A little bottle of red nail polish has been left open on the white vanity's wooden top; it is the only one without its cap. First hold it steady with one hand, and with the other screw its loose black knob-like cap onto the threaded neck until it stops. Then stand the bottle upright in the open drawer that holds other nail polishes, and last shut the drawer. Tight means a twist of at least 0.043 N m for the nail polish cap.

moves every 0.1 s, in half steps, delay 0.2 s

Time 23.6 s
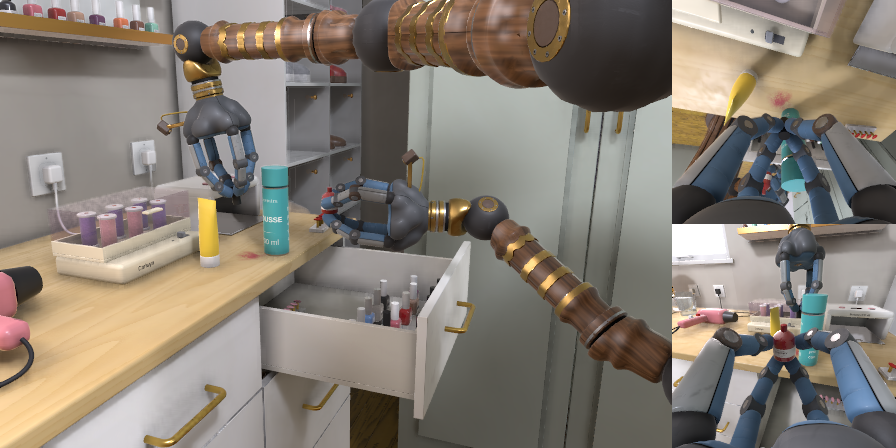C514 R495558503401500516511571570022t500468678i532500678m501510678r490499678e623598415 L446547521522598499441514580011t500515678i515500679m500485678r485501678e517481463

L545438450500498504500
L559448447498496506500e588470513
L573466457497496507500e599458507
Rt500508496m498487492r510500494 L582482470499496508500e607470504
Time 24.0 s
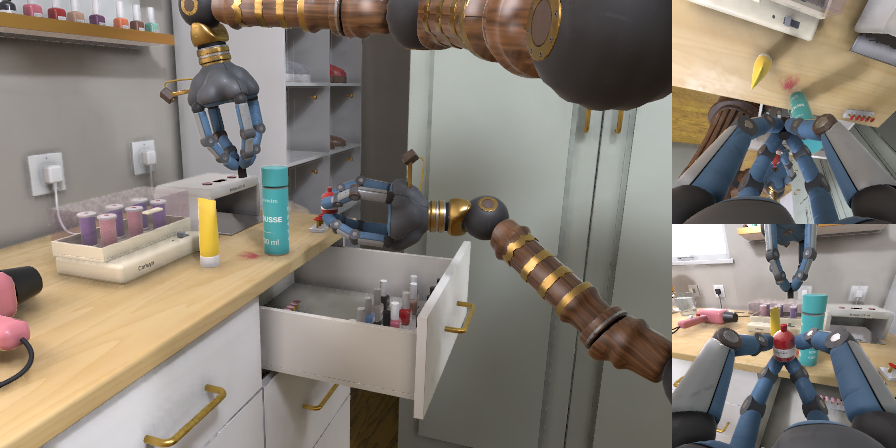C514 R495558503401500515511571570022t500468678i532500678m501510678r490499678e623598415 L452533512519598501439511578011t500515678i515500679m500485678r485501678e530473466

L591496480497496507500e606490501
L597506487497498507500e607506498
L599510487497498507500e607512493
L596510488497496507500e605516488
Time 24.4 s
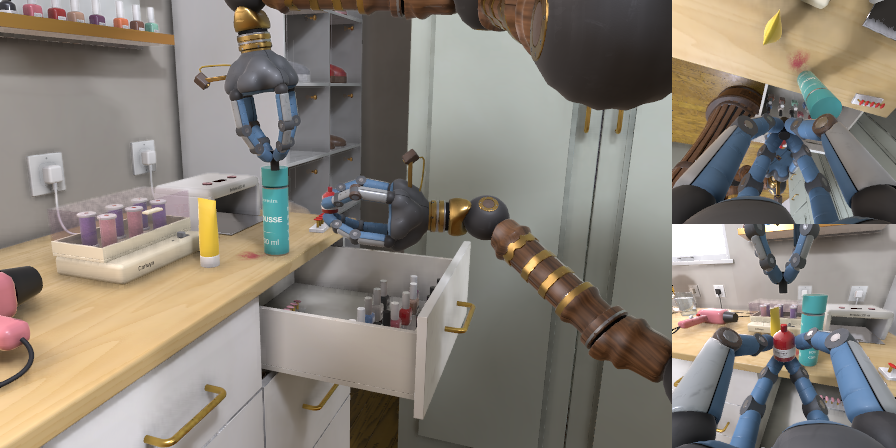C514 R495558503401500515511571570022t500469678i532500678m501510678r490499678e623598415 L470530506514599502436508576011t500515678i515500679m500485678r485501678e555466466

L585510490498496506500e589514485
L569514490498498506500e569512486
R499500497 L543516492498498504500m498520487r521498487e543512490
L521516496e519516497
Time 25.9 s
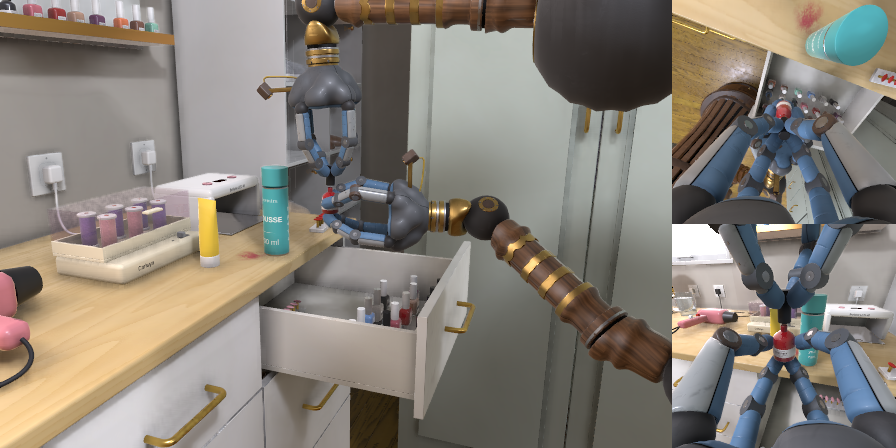C514 R495559503401500516511571570022t500469678i532500678m501510678r490499678e623598415 L494536503507600501433504574011t500515678i515500679m500485678r485500678e585471461

L497506497
L502506496
L502506496
L502506496
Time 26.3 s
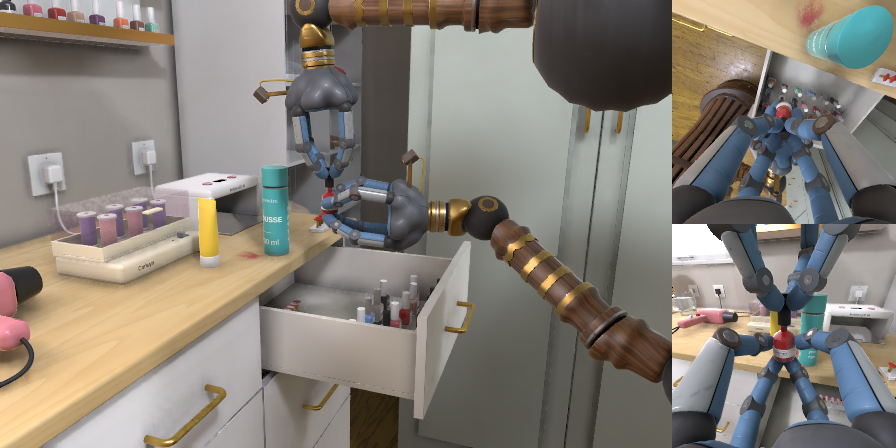C514 R495559503401500516511571570022t500469678i532500678m501510678r490499678e623598415 L494537503510600501433506574011t500515678i515500679m500485678r485500678e583471462

L501506498
Ri491499497r512501493 L499504497
hold
hold
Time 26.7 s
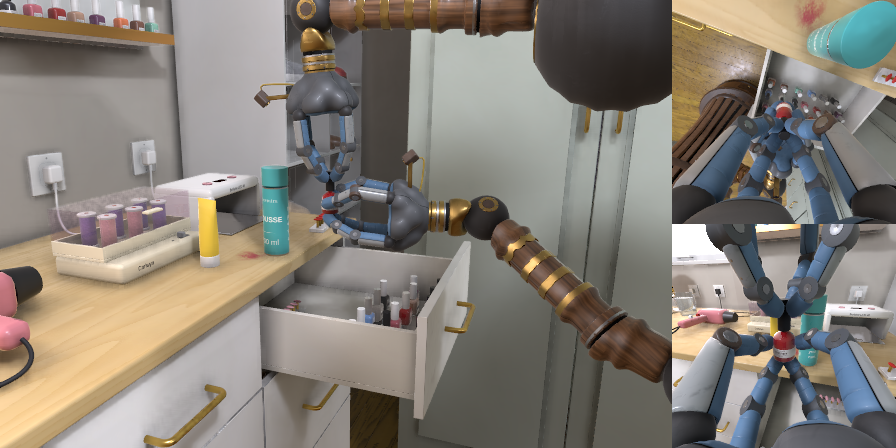C514 R495559503401500516511571570022t500469678i532500678m500510678r489499678e623598415 L494539503510600501433506574011t500515678i515500679m500485678r485500678e583472462

L502500496500500506500t500487493i481503488m498517490r518499489
L503500497500500511500t500491495i485503491m498512493r514499492
L503500497499500513500t500493496i488503493m498509495r510498494
L502500496499500513500t500494497i491502495m498507497r508498496
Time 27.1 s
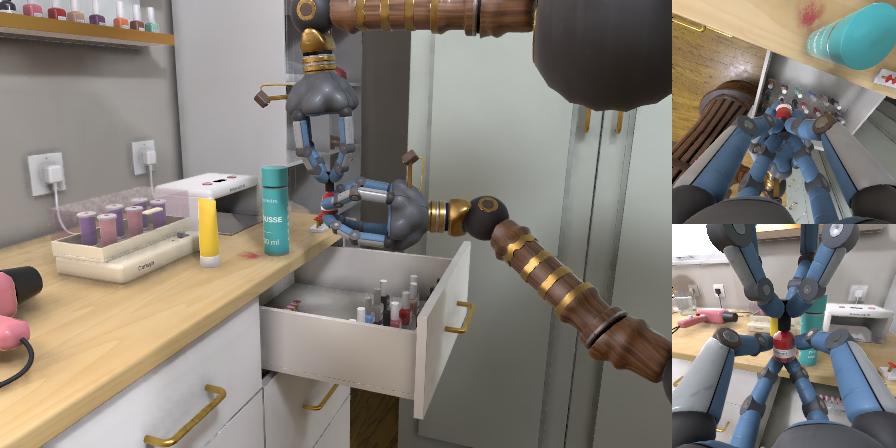C514 R495559503401501516511571570022t500469678i532501678m500510678r489499678e623598415 L494539503508600501433505574011t500515678i515500679m500485678r484500678e584473462

Lt500495498i492502496m498505498r507499497
Lt500496498i494501497m498504499r506499498
Lm499503499r505499498
Rt500507497i492498497m499485491r513501492 Lt500496498i495501497r504499498
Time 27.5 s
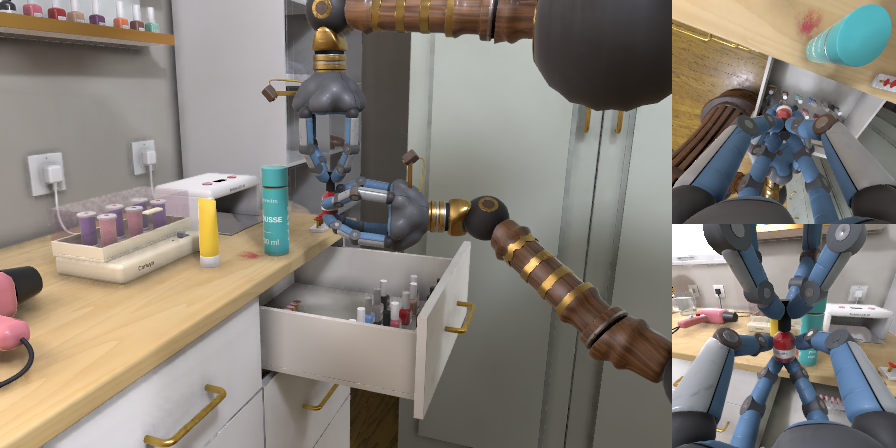C514 R495559503401500516511571570022t500469678i532501678m500510678r489499678e623598415 L494539503501600500433500574013t500516679i515501679m499484679r484500679e589476460

L499500497499502502500t500495497i493501496m499505497r506499497
L500502496499516502500t500491495i486501492m499512494r513500493e497498501
L500502496500536500500t500485491i479500487m499519489r520500488
L499502497502562501500t500484491i478500486m499520488r521500487e496492500
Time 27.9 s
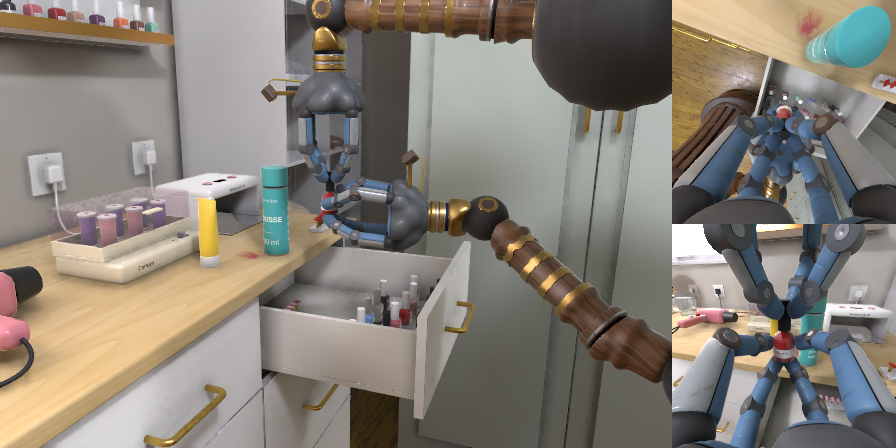C514 R495559503401500516511571570022t500469678i532501678m500510678r490499678e623598415 L494539503500600500433500574013t500516679i516501679m499484679r484500679e589476460

L499502497502584501500
L500500496500592500500t500485491i478501486e496490500
L500500496500594500500r521499488
L499502497500594500500e494486500
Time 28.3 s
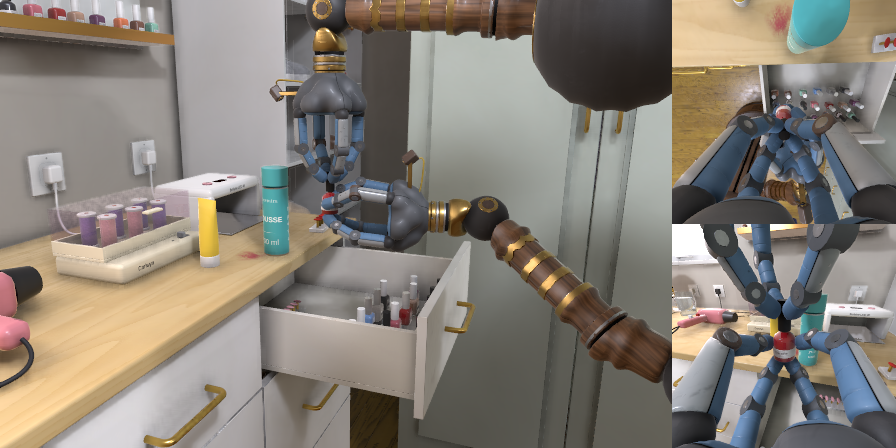C514 R495559503401500516511571570022t500469678i532501678m501510678r490499678e623598415 L494539503500600501471500596011t500515678i515500678m499485678r484501678e589474460

L499502497500592500500
L499500497502592501500e496490500
L500500496502592501500e496488500
L500500496500592500500e494486500
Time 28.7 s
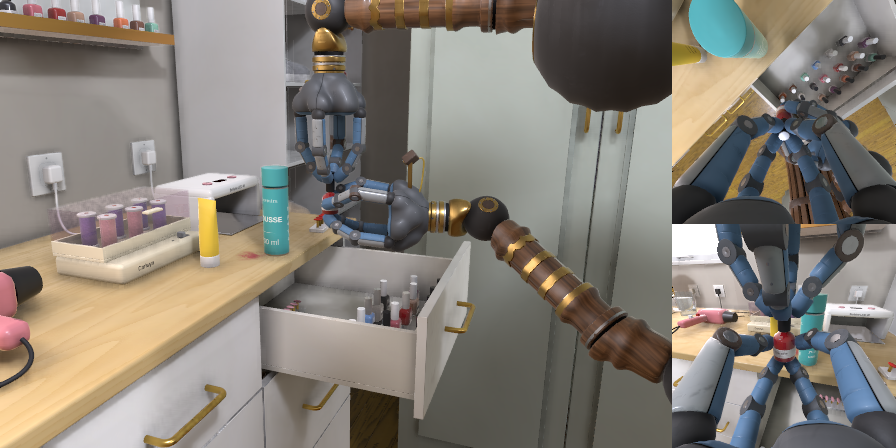C514 R495559503401500516511571570022t500469678i532501678m501510678r490499678e623598415 L494539503501600500541500591011t500515678i515500678m499485678r484500678e589471460

L500502496500594500500
Ri492498497r514500492 L499502497500596500500e492482499
Ri491498497m498484490 L499500497500596500500
Ri492498497 L500500496500596500500e492482499
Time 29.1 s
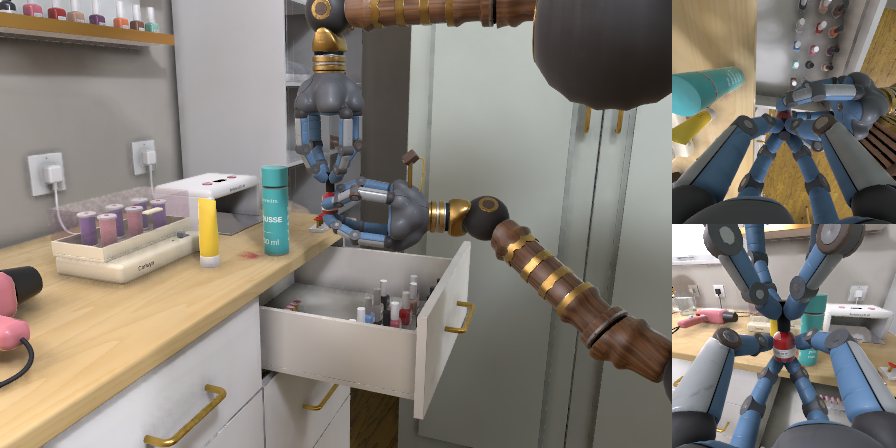C514 R495559503401500516511571570022t500469678i532500678m501510678r490499678e623598415 L494539503501600500591499542011t500515678i515500678m499485678r484500678e588468459

Rt500506498m498485491 L502502496502596501500
Rt500508497i490499496m498483489r515500491 L501500498502596501500e492484499
Rt500507497i491499496m498484490 L500500496500596500500
Ri492499497m498485491r513500492 L500502496500596500500e489482500
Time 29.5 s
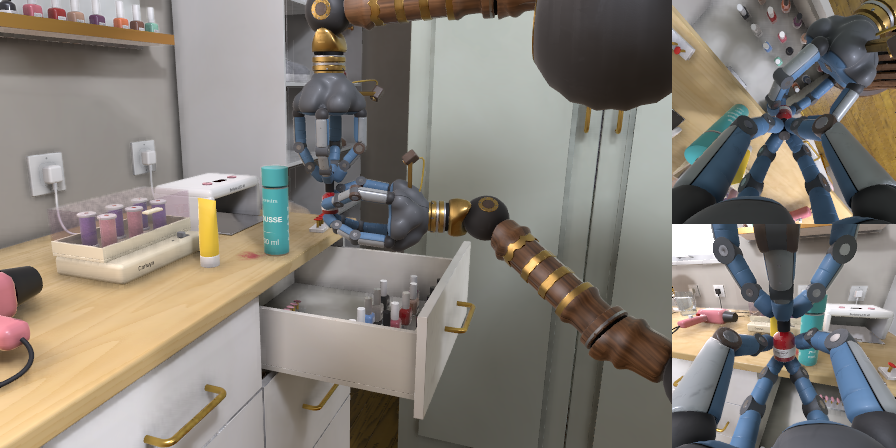C514 R495559503401500516511571570022t500469678i532500678m501510678r490499678e623598415 L494540503500600500595500470011t500515678i515500678m499485678r484500678e588463458

Rr514500492 L499502497500596500500
Ri491499497 L502500496500596500500e488478497
Ri492499497 L500502496500594500500
L500500496500590500500e488478497
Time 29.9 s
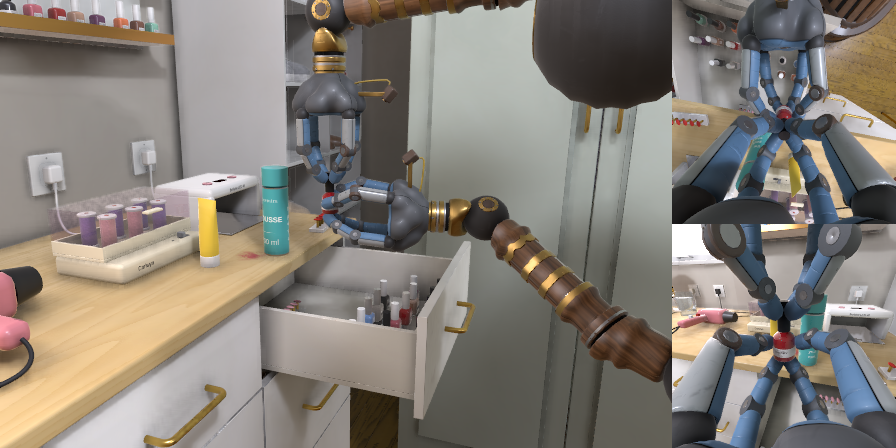C514 R495559503401500516511571570022t500468678i532500678m501510678r490499678e623598415 L494540503500600500550500413011t500515678i515500678m499485678r484500678e587459457

L500500496500586500500
L502502496500586500500e498512506
L502502496500584500500i478502486m500520488
L501502498500584500500
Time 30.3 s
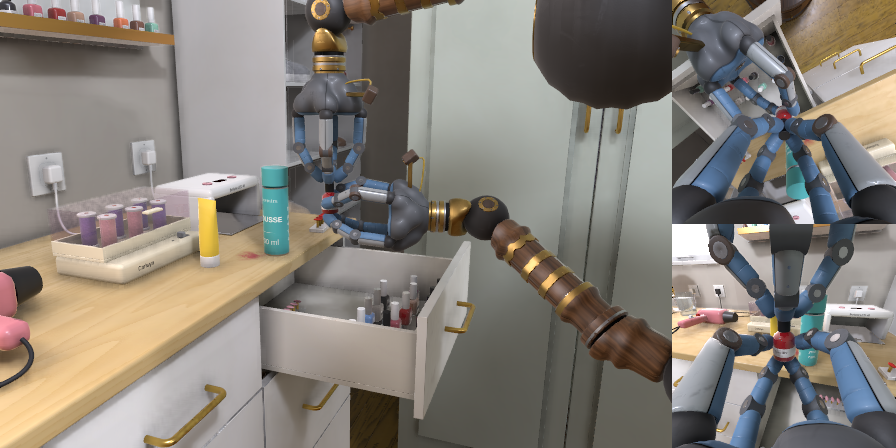C514 R495559503401500516511571570022t500468678i532500678m501509678r490499678e623598415 L494540503500600500482500402011t500515678i515500678m499485678r484500678e586453456

L500500496499584502500
L500500496499582502500e500516504
L500500496500570500500
L501502498500552500500
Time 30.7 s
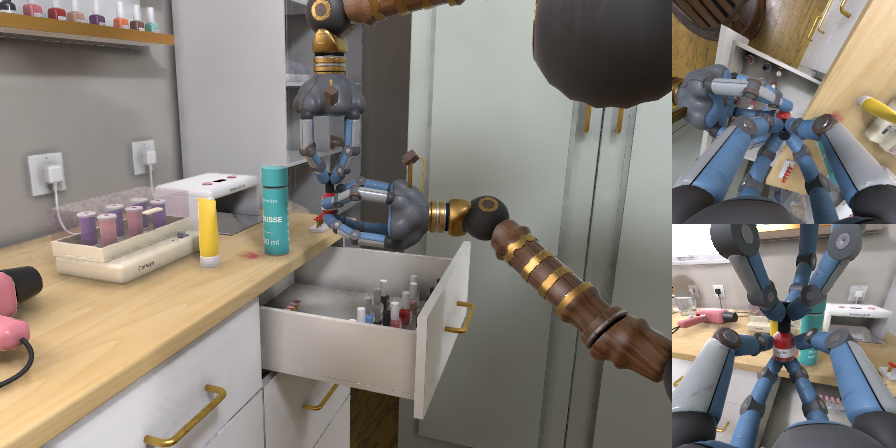C514 R495559503401500516511571570022t500468678i532500678m501509678r490499678e623598415 L494540503500600500426500433011t500515678i515500678m500485678r484501678e586453456

L499500497500530500500i479504486m503519489r521495487
Ri494498498 L500500496500512500500
hold
Ri493497498r512502493 Li480506487m505519489r521493487
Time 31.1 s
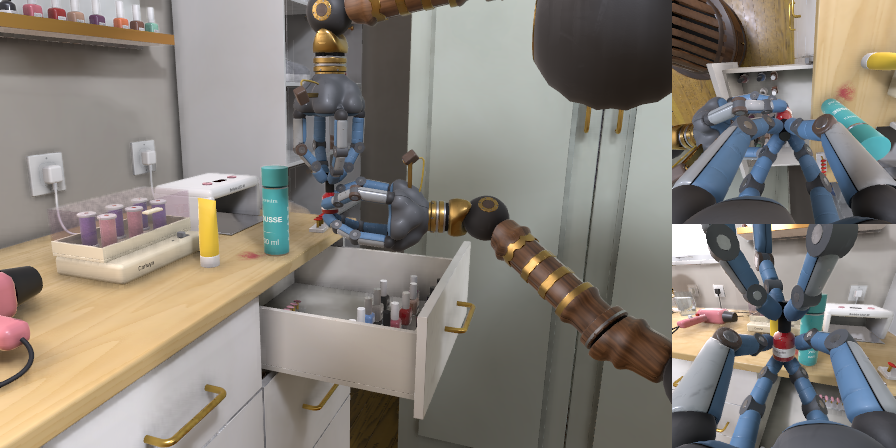C514 R495559503401500516512571570021t500468678i531501678m500509678r490498678e623598415 L494540503500600500405500467010t500515678i514499678m497485678r484503679e587454456

hold
hold
Rt500505498i496498498m499490494r509502495 Lm506519489r522493487
Rt500502500i499500500m500497499r503500499
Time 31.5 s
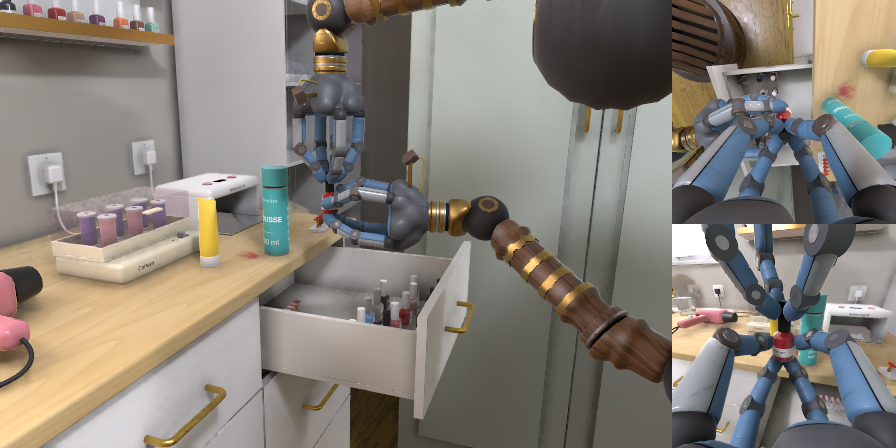C514 R495559503401500516512571570021t500468678i531500678m500509677r490498678e623598415 L494540503500600500405500469010t500515678i514500678m497485678r484502679e587454456

Rt500499500i501500500m500501500r499500500
Rt500499499i502500500
Rt500498499i503500500m500502499r498500499
Rt500498499i503499500m501502499r498500499
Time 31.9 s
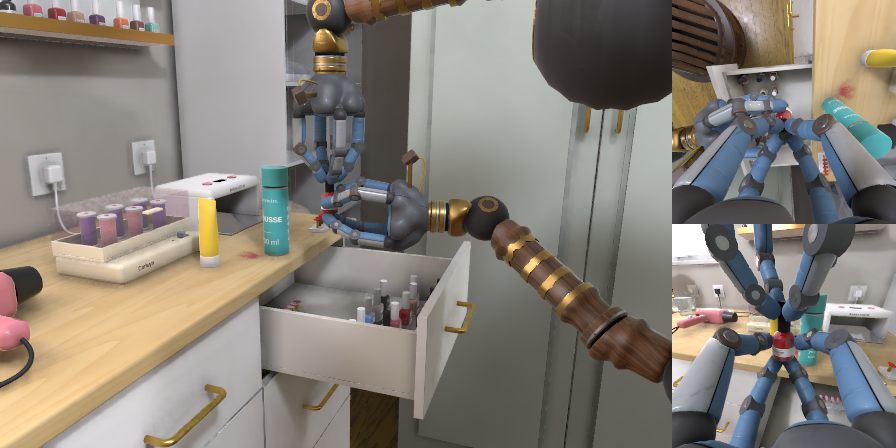C514 R495559503401500516512571570023t500467679i532501678m500510678r488498679e623598415 L494540503500600500405500469011t500515678i514500678m499485678r484501678e587454456

Rt500494500i507499500m501509500r492500499 Li478502487m498520489r520499488
Rt500493500i507500500m501519500r483501499 Li478498486m495520488r518502489
Rt500495501i505500501m500526501r477501500 Li477496486r517504490
Rt500499500i501500501m500518501r483501501
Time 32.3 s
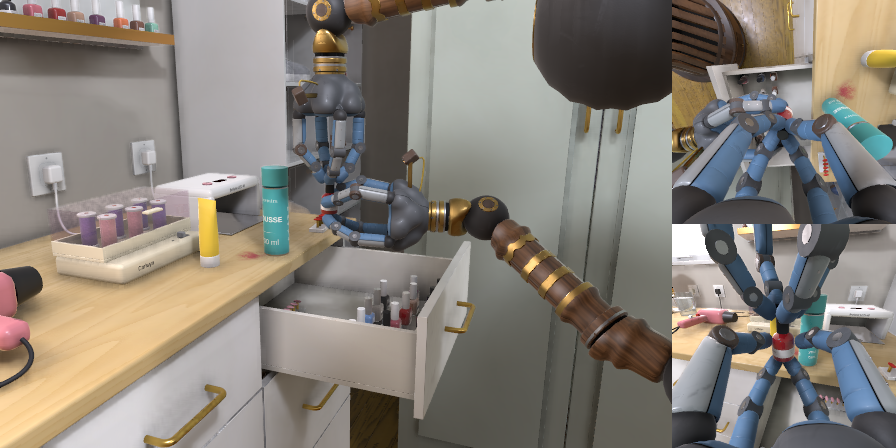C514 R495558503401500516511571570030t500463678i535500678m500513677r485498678e623598415 L494540503500600500405500468010t500514678i515506678m505485678r487495677e587454456

R502500496t500502500i498500501r492501501 Li477495485m493520488r517505489
R509500495t500504500i496500500m500502501
R519498495t500505500i496500500 Li477494485r517506489
R535498495t500504500
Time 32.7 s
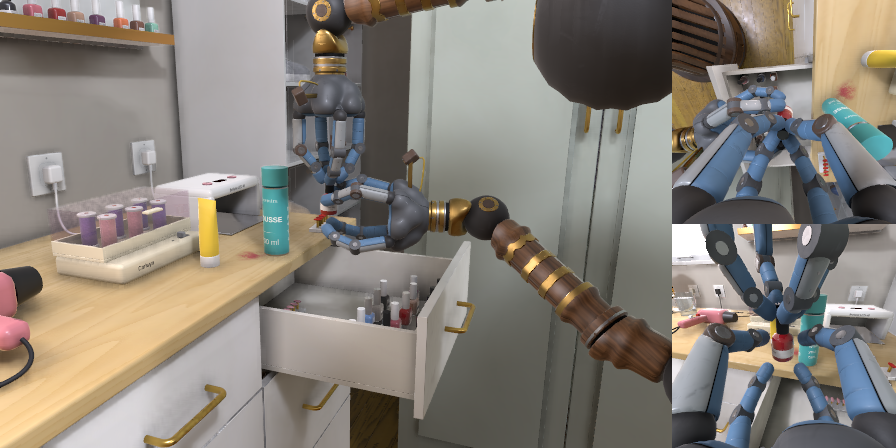C514 R495559503401500516511571570057t500459679i539500679m500535678r465499678e623598415 L494540503500600500405500468010t500515678i516504679m504485678r486496678e587455456

R548500494499500497500 L501500498i478495487r520504488
R566504498499500491500 L504502502500498500500
R581510504497502486500t500502500i497500500m500497500r503500500 L508504508500492500500
R590514512497502481500t500504500i496500500m500495500r504500500 L514508519500486500500i480500488m500520488r522500487
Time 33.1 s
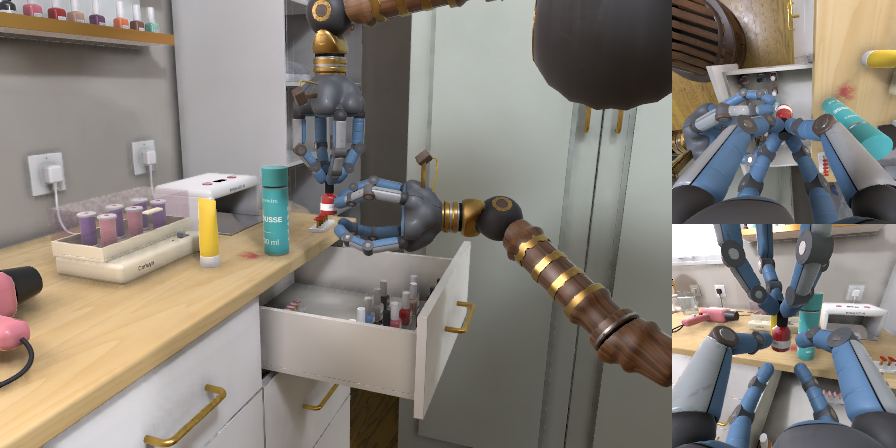C514 R503559502401501516512571570052t500464678i536500679m500536679r465500679e623596408 L494540503500600500405500468011t500515678i514501678m500484679r484500679e587455456

R594516518497502477500t500504500i495500500r504500500e500500500 L519514527500480500500
R595518521496502474500t500504500i495500500m500495500r504500500e499504513 L523524533502474501500
R597518522494502474500t500504500i495500500m500495500r504500500e504508526 L522534535502470501500i480502488m503520488r522498487
R597518522494502474500t500504500i495500500m500495500r504500500e509512536 L519546527501466498500
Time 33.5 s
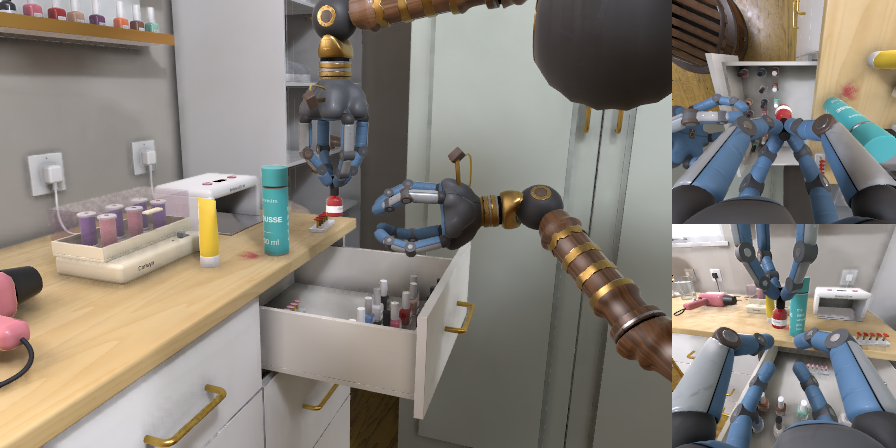C514 R522562504403514517522570568045t500468678i532500679m500532679r468500679e623595402 L497542507500600499409500459011t500515678i514498678m498485679r484502679e587458457

R597518523496502472500t500504500i495500500m500495500r505500500e511512541 L513556516501466498500
R595520523496502472500t500504500i495500500m500495500r505500500e514514549 L506566507502466501500r522497486
R594522520496502472500t500504500i495500500m500495500r505500500e514514549 L502572501502466501500
R588530518495502476500t500504500i495500500m500495500r505500500 L501574498502466501500
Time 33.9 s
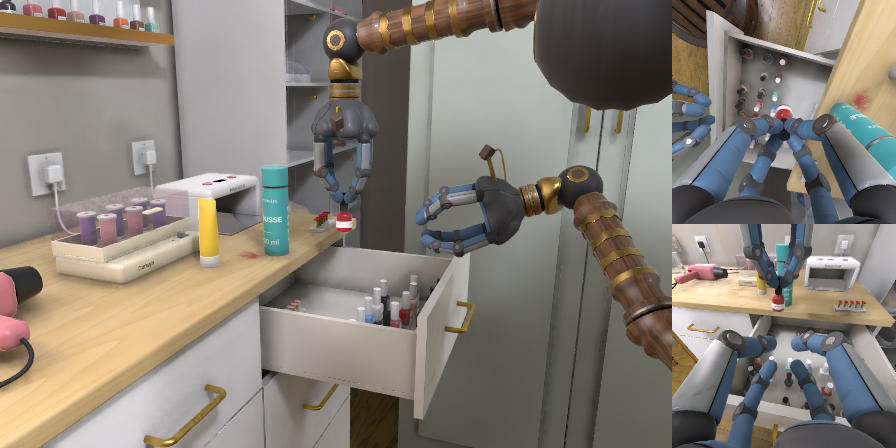C514 R544567509407533519537567564035t500472678i527500679m500527679r472500679e624596407 L501553514500600499422500437011t500515678i514499678m498485679r484502679e588466459

R577540513495502481500t500504500i495500500m500495500r505500500 L499574497502466501500e492544509
R564556503497502486500t500504500i495500500m500494500r505500500 L500576496502466501500e490540509
R551570498498500488500t500504501i494500500m500494500r505500500 L500574496503468499500
R535582493t500504501i494500500m500494500r505500500 L499574497502474501500
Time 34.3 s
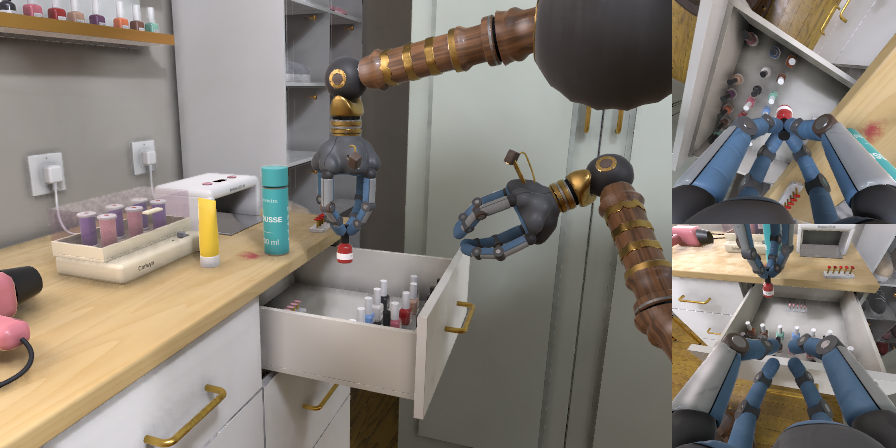C514 R564575513415548519549562561024t500477679i521500679m500521679r478500679e626598412 L502570514500600499441499419011t500515678i514500678m500484679r484500678e588476461

R523586492t500505500i494500500m500494500r505500500 L498572499500480500500
R509580493t500506499m500496499r506500499e476484459 L496568500500486500500i479501487m499521487e482542507
R498568499t500502499i497500499m500497499r503500499e474488474 L494562500e481534505
R488552502t500505498i492500496m500492496r507500497 L492554499502498501500
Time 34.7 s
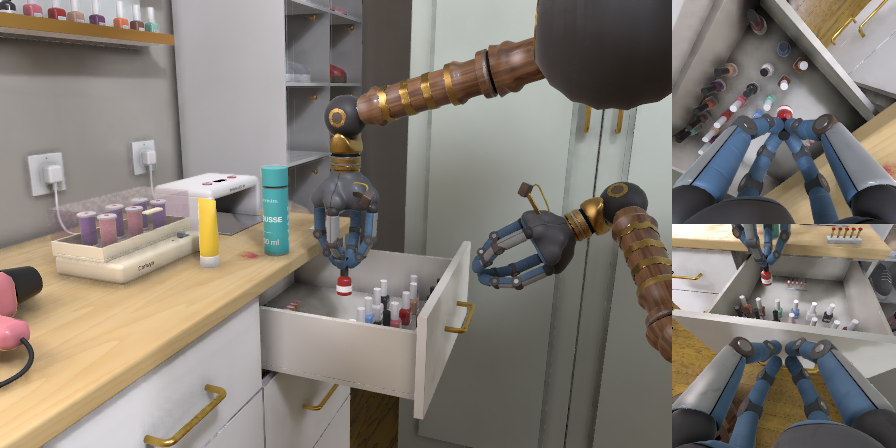C514 R572592512417552518551561561012t500483679i515500679m500514680r484500679e623595403 L501587514500600499459499409011t500515678i514500678m501484679r484499678e587487462

R483536504t500502500i499500499m500499499r502500500 L496542498
R486522503t500503499i494500497m500494497r505500498 L498528499
R491512501i495500498m500496498r504500498 L498514499i480499487m498521487r521501487
R496504498t500499500i500501500m501500500r500501500 L499504497
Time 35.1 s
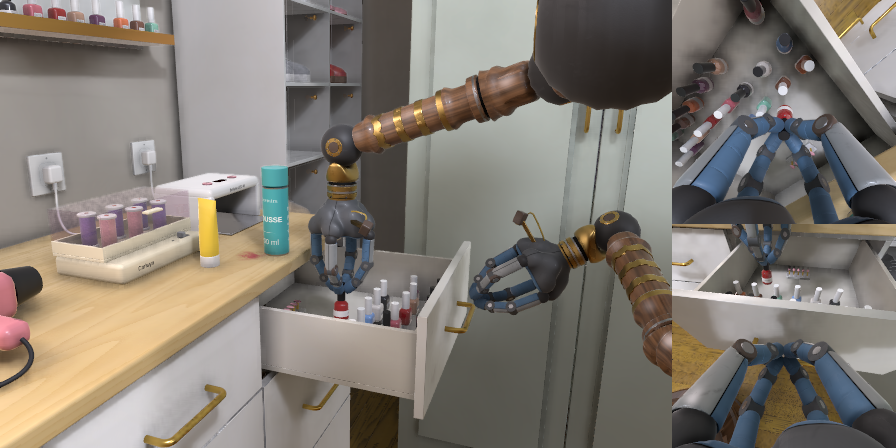C514 R570605513417552518551561561005t500487678i512500679m500511679r488500678e620593399 L500600515500600500463500407011t500515678i514501678m501484679r484499678e584494463

Rt500503499i496500498m500496498r504501498
L499498497
Rt500505498i492500496m500492496r507500496
Rt500503499i495500498m500495498r504500498
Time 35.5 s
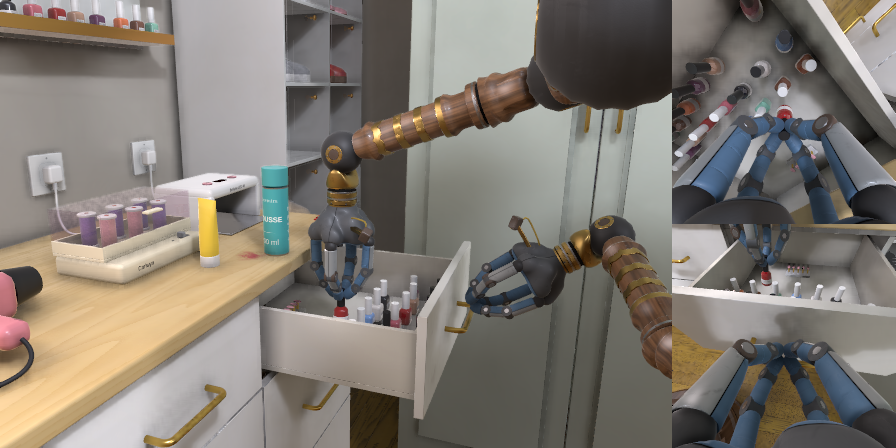C514 R569607513417553518552560561005t500487679i512500679m500512679r488500679e620593399 L500602515500600500463500407011t500515678i514501678m501484679r484499678e583495463

Rt500501500i501500500m500501500r500500501
Rm500501500 Li480498488m497521487r522502487
Rt500501500
Ri499500500
Rr501500499
hold
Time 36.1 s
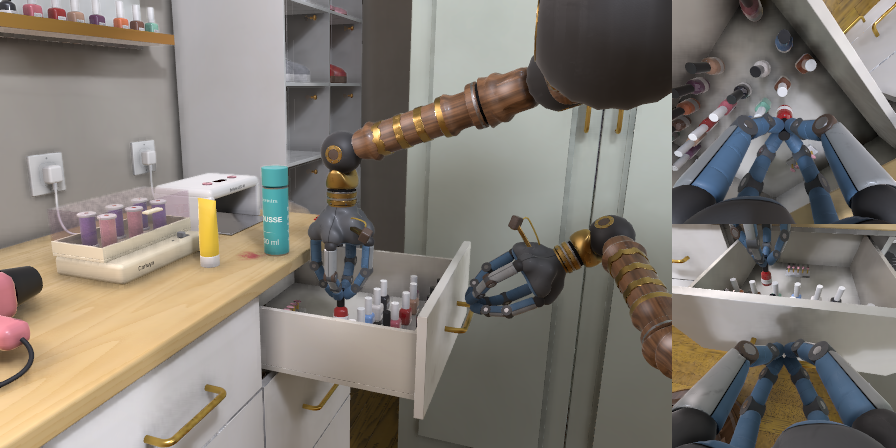C514 R569607513417553518552560561006t500487679i513500679m500513679r487500680e620593399 L500602515500600500463500407011t500515678i514500678m500484679r484500679e583496463

hold
hold
Li480501488m500521487r522499486
hold
